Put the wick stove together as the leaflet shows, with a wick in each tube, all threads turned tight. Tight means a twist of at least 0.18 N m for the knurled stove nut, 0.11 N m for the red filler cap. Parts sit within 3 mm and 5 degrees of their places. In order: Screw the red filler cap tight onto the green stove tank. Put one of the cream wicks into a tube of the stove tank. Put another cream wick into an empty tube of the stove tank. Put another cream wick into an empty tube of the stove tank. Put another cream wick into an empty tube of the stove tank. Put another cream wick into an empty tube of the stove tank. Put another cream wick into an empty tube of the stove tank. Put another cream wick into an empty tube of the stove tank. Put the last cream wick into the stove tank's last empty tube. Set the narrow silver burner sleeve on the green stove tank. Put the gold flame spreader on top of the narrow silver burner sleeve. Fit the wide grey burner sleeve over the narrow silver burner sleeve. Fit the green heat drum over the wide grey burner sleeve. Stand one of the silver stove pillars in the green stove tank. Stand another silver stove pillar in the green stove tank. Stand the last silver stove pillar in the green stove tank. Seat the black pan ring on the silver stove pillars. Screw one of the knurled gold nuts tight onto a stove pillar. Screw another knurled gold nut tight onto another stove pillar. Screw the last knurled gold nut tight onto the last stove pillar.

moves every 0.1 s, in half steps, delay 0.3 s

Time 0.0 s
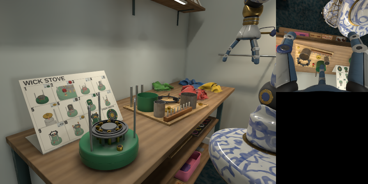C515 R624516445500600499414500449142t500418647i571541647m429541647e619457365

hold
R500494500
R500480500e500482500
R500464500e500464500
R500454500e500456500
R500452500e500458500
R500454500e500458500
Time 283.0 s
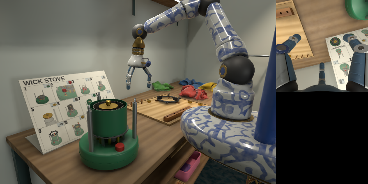C515 R502551464494600500401494490124t500430647i561535647m439535647e582458457

R564526586501496502500
R565526587501496502500
R565526587501498502500e547532528
R564526586501498502500
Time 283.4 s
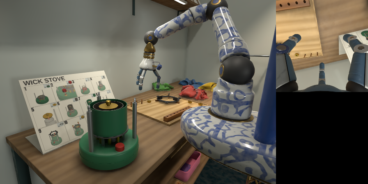C515 R516557483492600500401492487124t500430647i561535647m439535647e594462462

R564526586501496502500
R565526587501496502500
R564526586501498502500
R564528586501498502500e532546525
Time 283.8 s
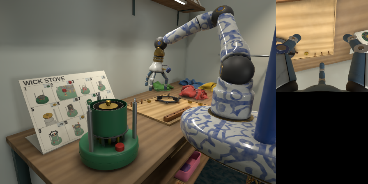C515 R531563502490599499402490484124t500430647i561535647m439535647e604470468

R564528586501496502500e531552526
R564528586e524552525
R563528586503498501500e519552525
R563530586503496501500
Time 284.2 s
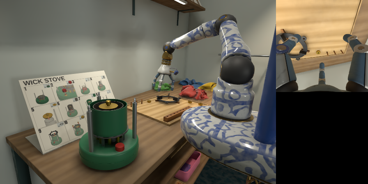C515 R545569521488599497402488482124t500430647i561535647m439535647e611480474

R564532586501496502500
R561532583501498502500
R557532578501498502500
R551532570503498501500
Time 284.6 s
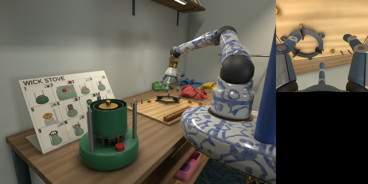C515 R559575539487599496403486479124t500430647i561535647m439535647e614493479

R536530550503498501500
R521522530
R509512516
hold
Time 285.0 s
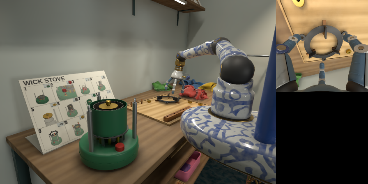C515 R571582555485599495404484477124t500430647i561535647m439535647e610505484

hold
hold
hold
hold
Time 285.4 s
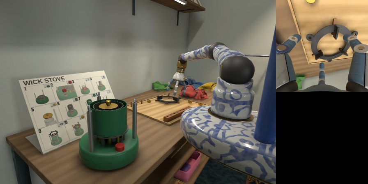C515 R573585558485599496404484476124t500430647i561535647m439535647e609508485

hold
R498498501
hold
R498498501
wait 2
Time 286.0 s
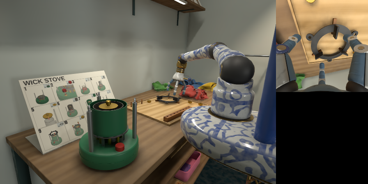C515 R573585558485599496404485476124t500430647i561535647m439535647e609507485

R497512499500498500500
R493524499501496502500
R496528500
R500528500500500500500
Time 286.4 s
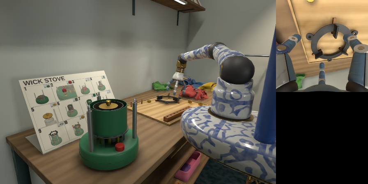C515 R572585558485599496404485476124t500430647i561535647m439535647e609508485

R500526500
R500522500e503516501
R500518500e503516501
R500514500
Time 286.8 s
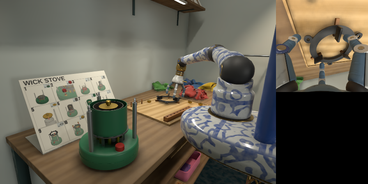C515 R572591558484599496405484475124t500430647i561535647m439535647e608511486

hold
hold
hold
hold
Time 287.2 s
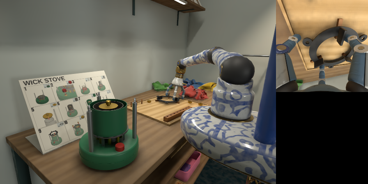C515 R572594558485599496405484475124t500430647i561535647m439535647e609513486

hold
R502502499
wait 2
Rt500498499
hold
Rt500502500i499499500m502499500
Rt500508500i494496500m507496500
Rt500512500i491494500m510494500
Ri491495500m509495500
Rt500497500i499500500m502499500
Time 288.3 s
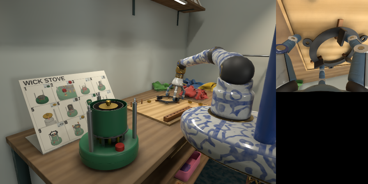C515 R572595558485599496404485475120t500432646i559534647m441534647e609513486

Rt500503501i491495501m510494501
Rt500511501i482489501m519488501
Rt500516501i480487500m521487500
Rt500518500i479486498m522485498
R503494501t500522499m520486498
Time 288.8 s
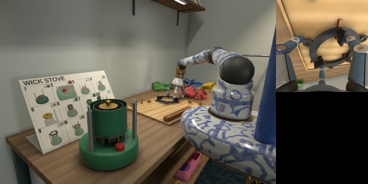C515 R572595558485599496405484475109t500437647i554532647m446531647e609513486

R501486502t500521499i481486498m519485498
R500478500i482485498
R499474498
R500472500t500519500i481481499m516488499
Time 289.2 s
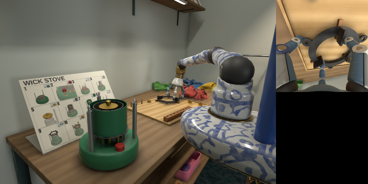C515 R572594558485599496404484475105t500437647i551531647m450530647e609513486

R500472500
R500476500i480480498
R498478496
R492470486i481480498
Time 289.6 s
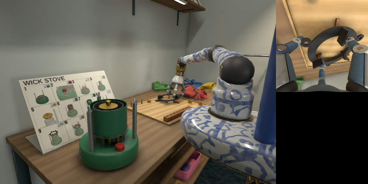C515 R572589558485599496404484475101t500440646i552531647m452527647e609510485

R485464469499502503500
R475460452
R466458436498502501500i482479498m514491498e532444473
R460458421498504501500e531438470
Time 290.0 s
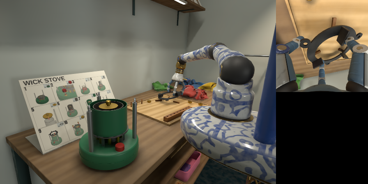C515 R571584556485599497404485475101t500440646i552531647m453526647e611504484

R456458412e525434466
R452458407497502503500e516436465
R449460404497502503500e509440466
R450462402498504501500e502442464
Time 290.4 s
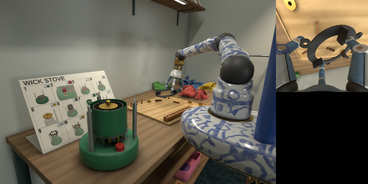C515 R563576541485599497404485478101t500439646i553530647m453527647e617490477

R451462404i481479498m512491499
R450462402496502502500
R448462403497504503500
R449464404497504503500t501517500m511491499e485454465
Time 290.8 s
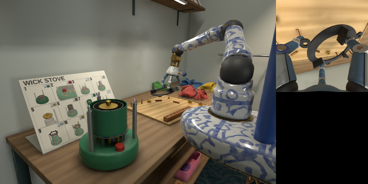C515 R553569521485599498403485480101t500439646i553529647m454527647e617477469

R451466404e484458468
R451466404496502502500e479458465
R448466403496504502500t501518500i481479498m509491499e475458463
R448466403e473462462
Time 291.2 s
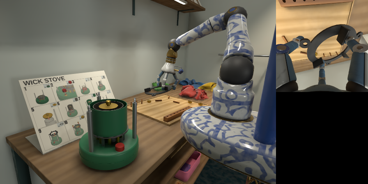C515 R542561500485599498403485483101t500439646i553529647m454527647e613465460

R450466402497502503500e472464460
R448466403499504503500e469466459
R448466403
R447468401497502503500
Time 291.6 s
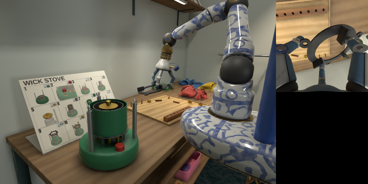C515 R531555479485599498402485485101t500439646i553529647m454526647e607455451

R447468401497502503500
R448468403496504502500
R447468401t501518500m508491499
R447470401497502503500
